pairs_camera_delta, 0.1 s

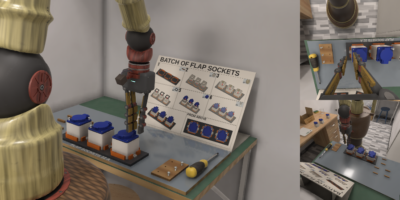R -43 81 1123, -5 95 31, -82 -22 52, 22. Camera 559, 5 -95 -31

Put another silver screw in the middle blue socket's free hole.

position x=+49 y=+15 z=-23 rotation rx=-0.3 ry=+0.1 rz=-0.5
